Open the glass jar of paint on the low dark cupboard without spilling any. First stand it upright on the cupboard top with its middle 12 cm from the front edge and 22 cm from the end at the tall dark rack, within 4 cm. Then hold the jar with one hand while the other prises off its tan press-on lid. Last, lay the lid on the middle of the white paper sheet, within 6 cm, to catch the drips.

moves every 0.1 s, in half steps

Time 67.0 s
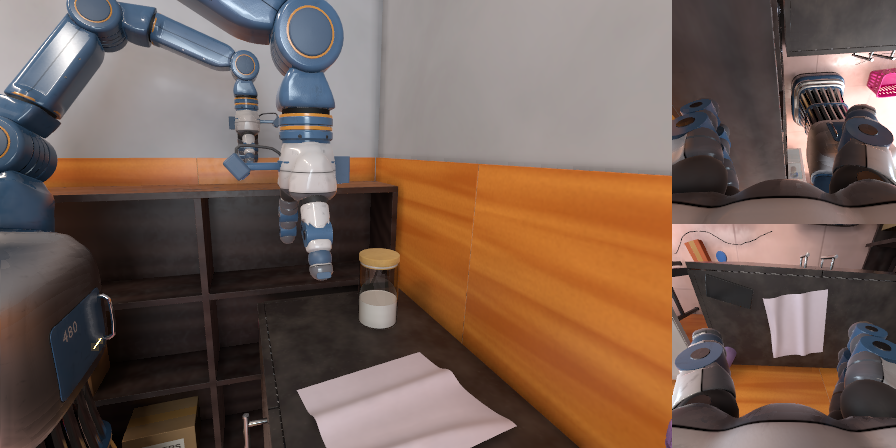C512 R489532345500600500474500596115t500428616i515570617m485570617e419447329 L440510473500600500527500404114t500572616i515429617m485429617e368437449

hold
L503500494500502496500
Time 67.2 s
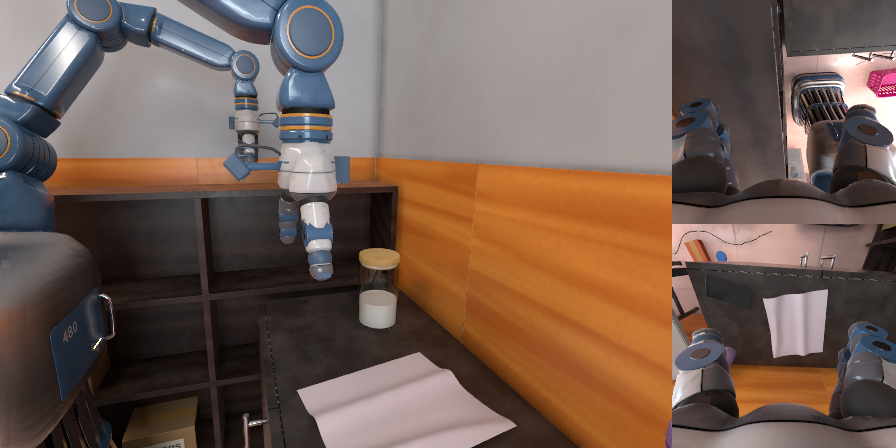C512 R489532345500600500473500596115t500428616i515570617m485570617e419447329 L440510473500600500526500404114t500572616i515429617m485429617e369437449

L511500482501506490500
L522498469501512481500
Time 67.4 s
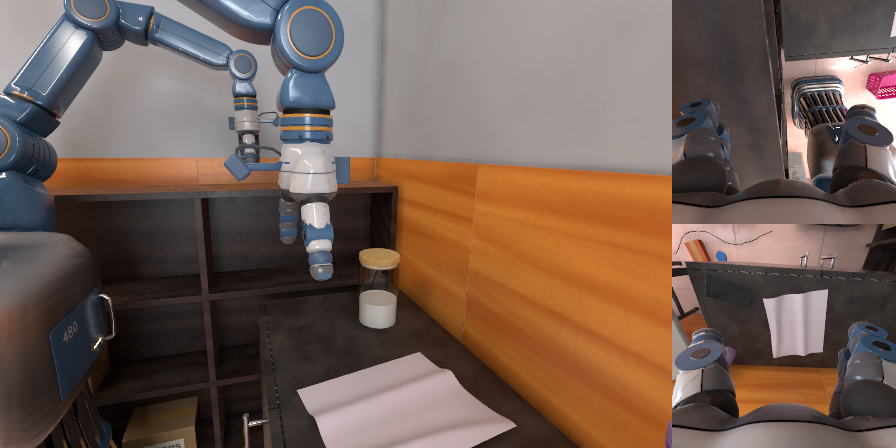C512 R489532345500600500473500596115t500428616i515570617m485570617e419447329 L442510471505600500523499403114t500572616i515429617m485429617e367437449

L531500457500518475500
L534500451501518472500
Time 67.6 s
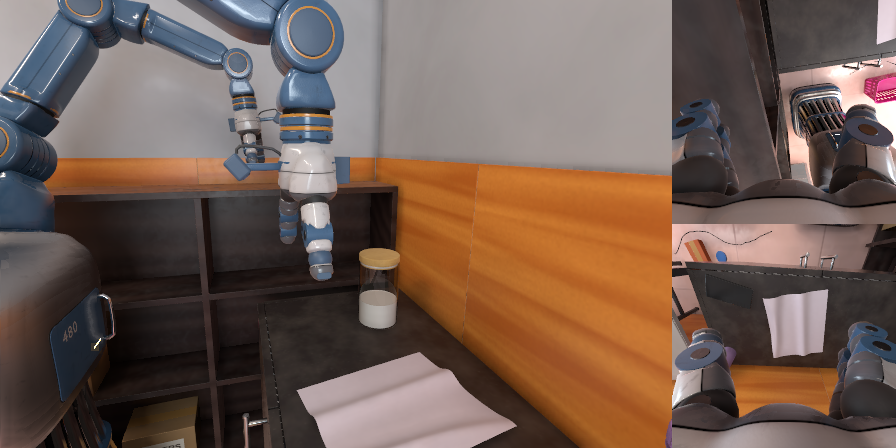C512 R489532345500600500473500596115t500428616i515570617m485570617e419447329 L445510466515599500516497401114t500572616i515429617m485429617e365435448

L536500450501518469500
L536500450501520469500
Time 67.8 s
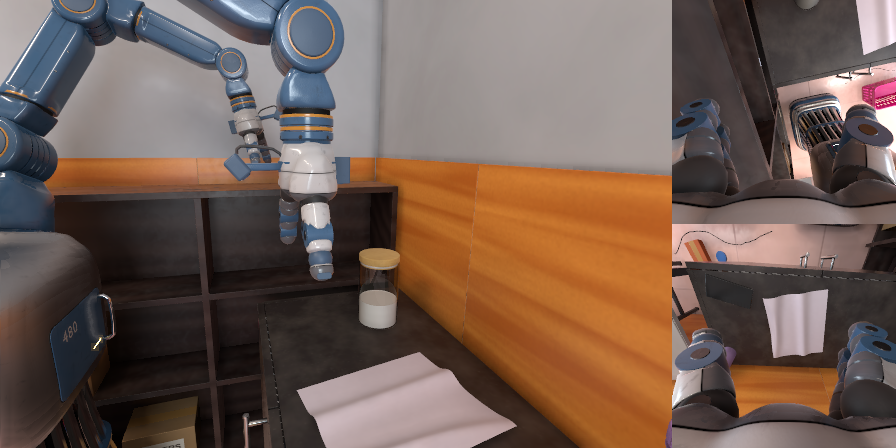C512 R489532345500600500474500596115t500428616i515570617m485570617e419447329 L449510461526597499509496400114t500572616i515429617m485429617e363434447

L536500450501520469500
L537504452501520469500
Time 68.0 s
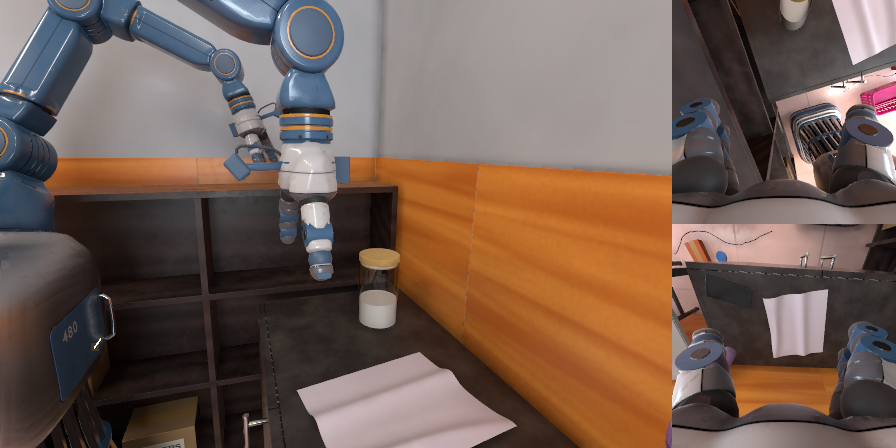C512 R489532345500600500473500596115t500428616i515570617m485570617e419447329 L453510455537593497501496400114t500572616i515429617m485429617e362433447

L536506454501520469500
L535510460501520469500
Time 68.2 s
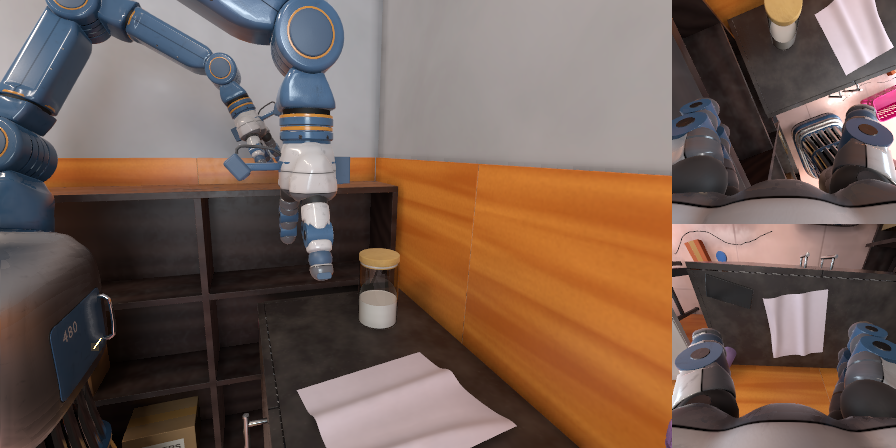C512 R489532345500600500473500596115t500428616i515570617m485570617e419447329 L457511450546588494493497400114t500572616i515429617m485429617e361433447

L534514463500520468500
L536524466500514468500
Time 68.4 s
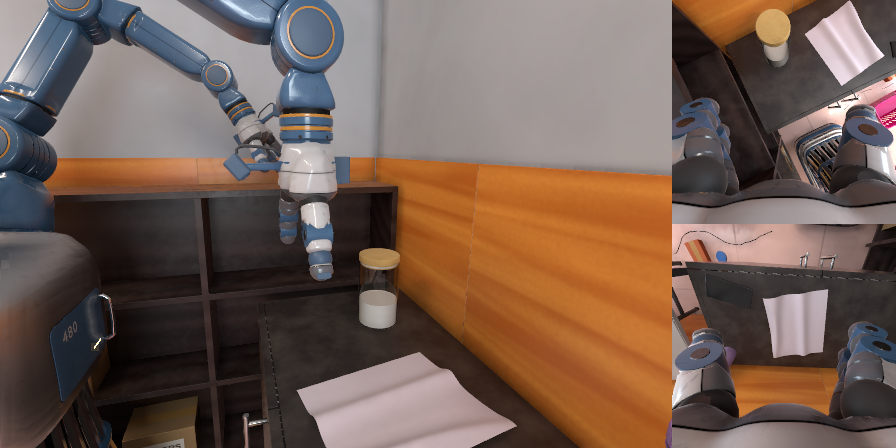C512 R489532345500600500473500596115t500428616i515570617m485570617e419447329 L461513446556582491485499401114t500572616i515429617m485429617e361434448

L539534467500506468500
L542548472500498468500
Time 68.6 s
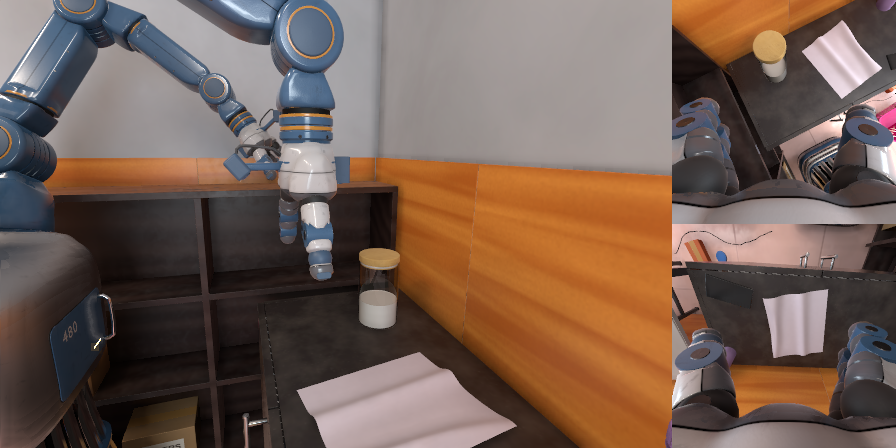C512 R489532345500600500473500596115t500428616i515570617m485570617e419447329 L466518443565575490484501401114t500572616i515429617m485429617e364435448

L545562477500490468500
L546574484499488466500
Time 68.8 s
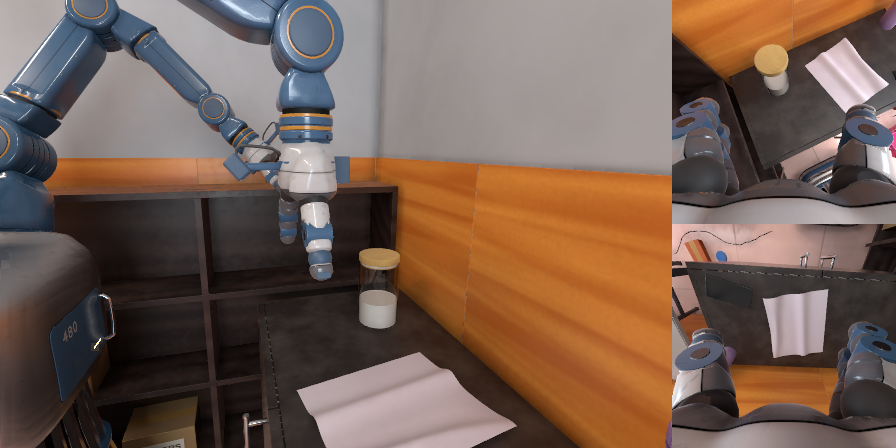C512 R489532345500600500473500596115t500428616i515570617m485570617e419447329 L471525440574567493489503401114t500572616i515429617m485429617e370437448

L544582489498486464500
L543588494498486467500
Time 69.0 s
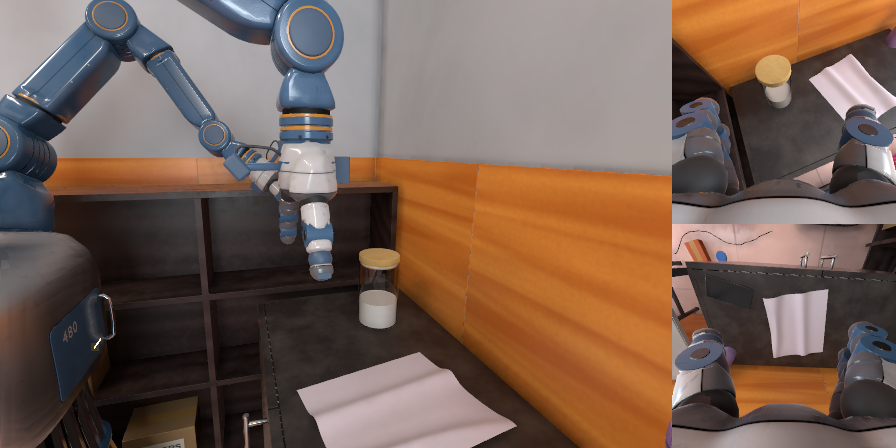C512 R489532345500600500474500596115t500428616i515570617m485570617e419447329 L476534439583556497494503400114t500572616i515429617m485429617e379442448

L543588494499486466500
L546588493499486466500
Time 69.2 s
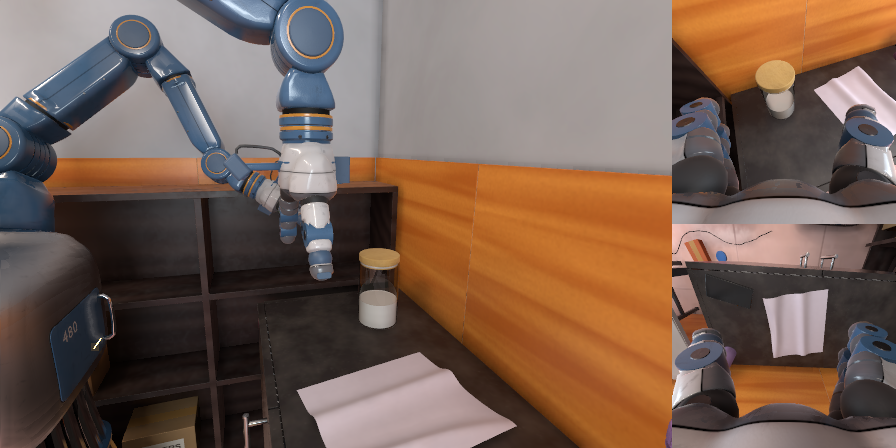C512 R489532345500600500473500596115t500428616i515570617m485570617e419447329 L481543439589546501499503400114t500572616i515429617m485429617e389450449

L547588494499486466500e596608495
L545588495498486464500e589620491
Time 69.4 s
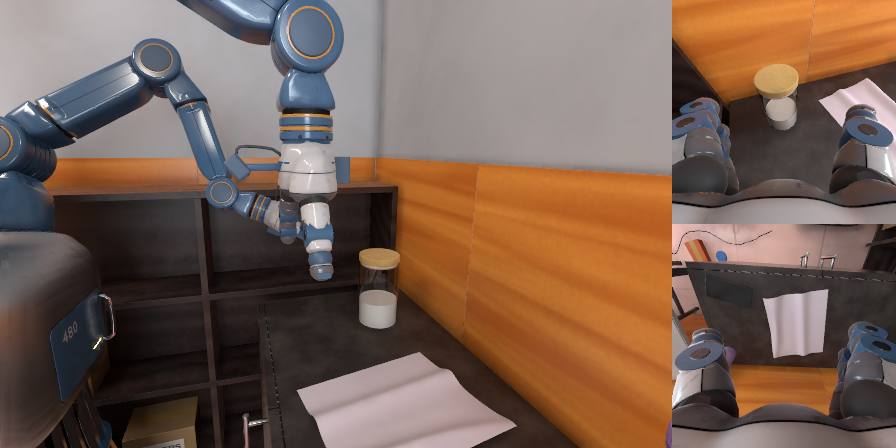C512 R489532345500600500474500596115t500428616i515570617m485570617e419447329 L486553438594534505505503400114t500572616i515429617m485429617e399462448

L544588493498488464500e578632488
L537578493500490470500
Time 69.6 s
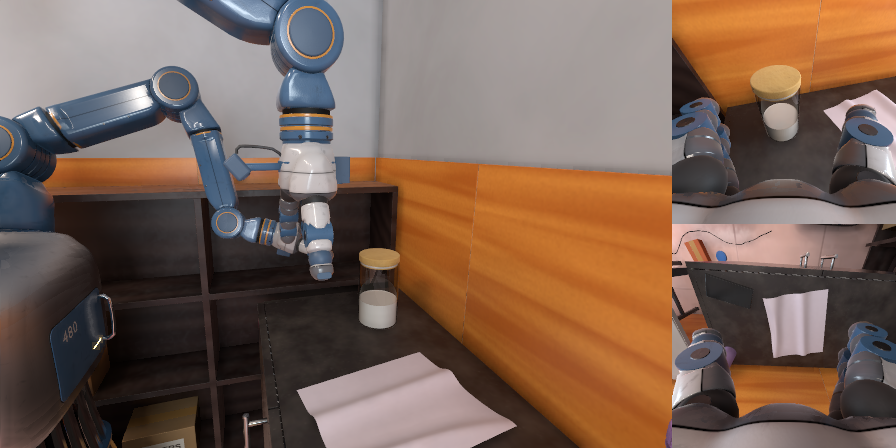C512 R489532345500600500474500596115t500428616i515570617m485570617e419447329 L491562437597522509509501400114t500572616i515429617m485429617e408476447

L527560494499490478500
L516534496498494485500
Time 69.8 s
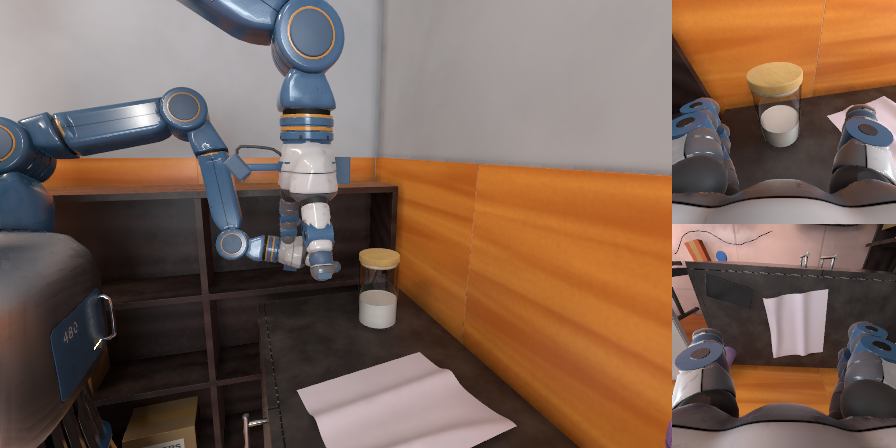C512 R489532345500600500473500596115t500428616i515570617m485570617e419448329 L493567437598515512512500401114t500572616i515429617m485429617e412486446

R497498499 L506516499
hold
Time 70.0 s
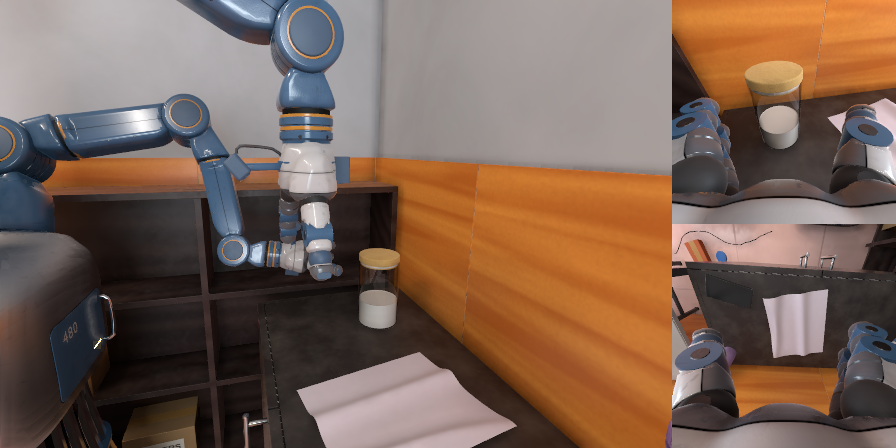C512 R489532345500600500473500596115t500428616i515570617m485570617e419448329 L494568437598514513513500401114t500572616i515429617m485429617e413490445

hold
L501502502
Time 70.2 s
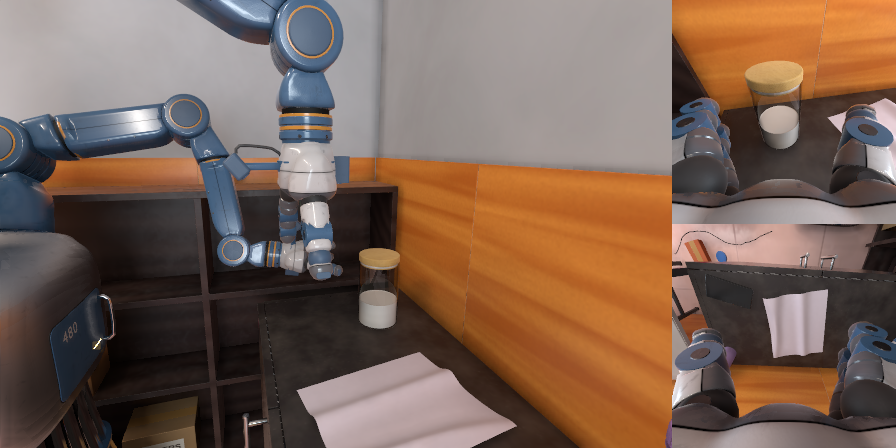C512 R489532345500600500473500596115t500428616i515570617m485570617e419447329 L494568437598514512513500401114t500572616i515429617m485429617e413490445

L510512506501500497500
L522526511502500495500
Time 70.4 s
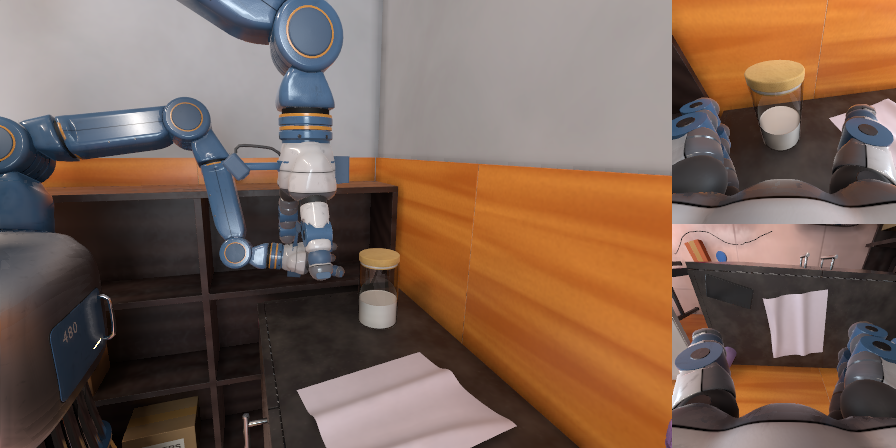C512 R489532345500600500473500596115t500428616i515570617m485570617e419447329 L495570438598512513513500401114t500572616i515429617m485429617e414491445

L539544517502500492500
L551552522501500490500
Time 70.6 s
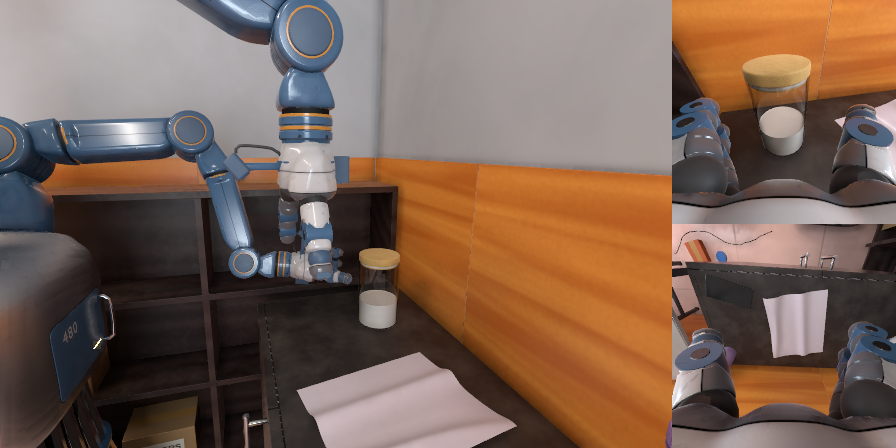C512 R489532345500600500474500596115t500428616i515570617m485570617e419447329 L501576440599509513513500401114t500572616i515429617m485429617e415498445

L557548521500500491500
L558540518501500493500t500498500i500503500m500503500
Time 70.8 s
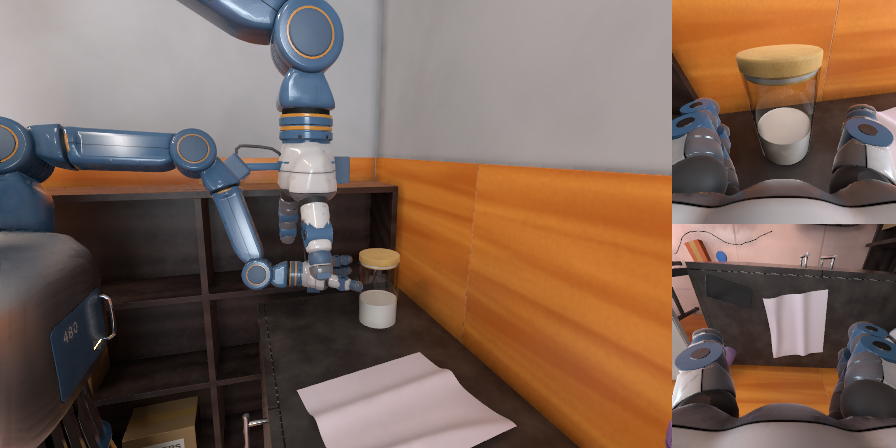C512 R489532345500600500473500596115t500428616i515570617m485570617e419447329 L507581442599506513513500401114t500572616i515429617m485429617e416508444

L561528512501500497500t500495500i500505500m500505500
L560518510t500495500i500505500m500505500
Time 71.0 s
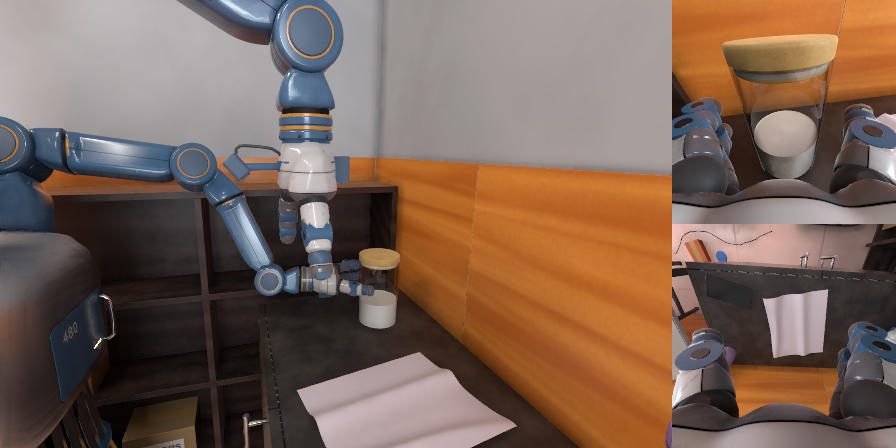C512 R489532345500600500473500596115t500428616i515570617m485570617e419447329 L514583443599505513513500401113t500569616i515433618m485433618e416515442

L551508506t500495500i500504500m500504500
L539502504t500496500i500504500m500504500
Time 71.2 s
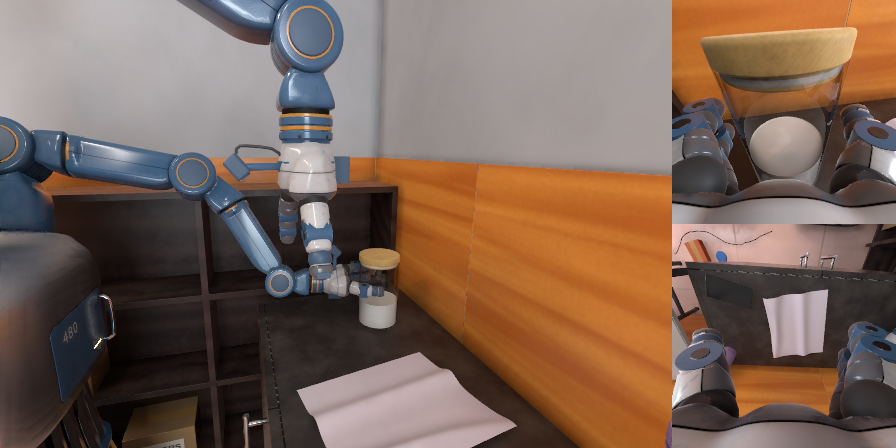C512 R489532345500600500473500596115t500428616i515570617m485570617e419447329 L519584444599505513513500401108t500566616i515435618m485435618e416521440

L529498502t500495500i500504500m500504500
L520498503t500496500i500504500m500504500
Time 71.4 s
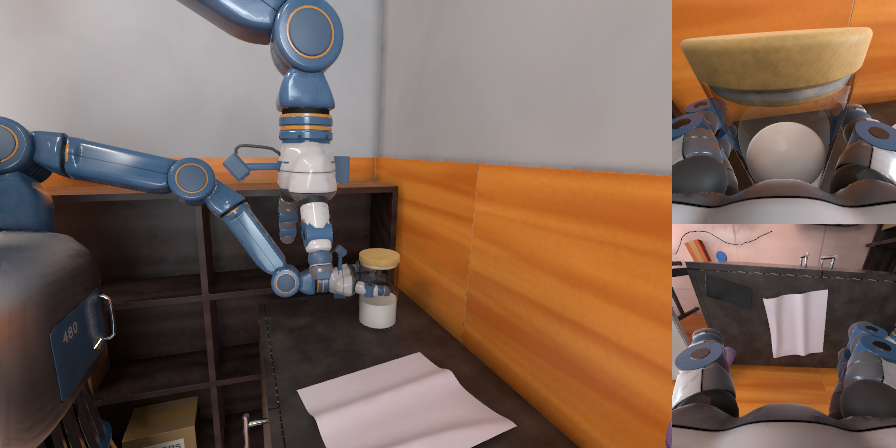C512 R489532345500600500473500596115t500428616i515570617m485570617e419447329 L522584444599505513513500401103t500563616i515438618m485438618e416523438

Lt500496500i500504500m500504500
Lt500496500i500504500m500504500
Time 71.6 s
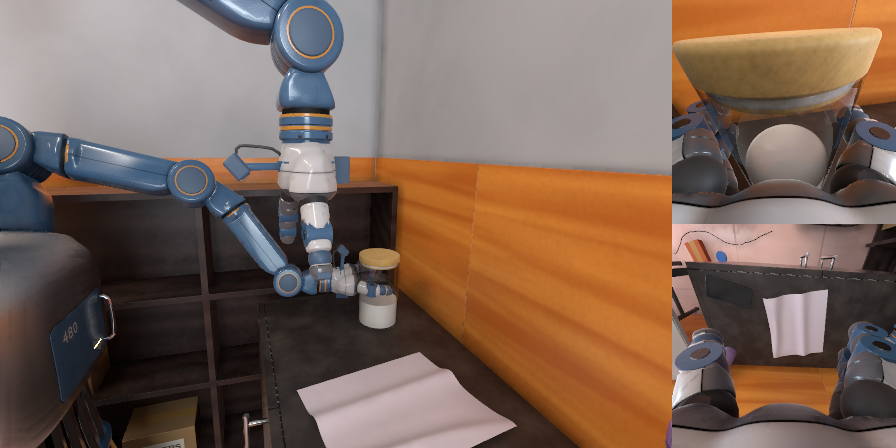C512 R489532345500600500474500596115t500428616i515570617m485570617e419447329 L523584444599505513513500401097t500561616i515441618m485441618e416524438

Lt500496500i500504500m500504500
L500498500t500501500i500504500m500504500
Lt500497500i500502500m500502500
Lt500487501i500509501m500509501
Lt500477501i500515501m500516501
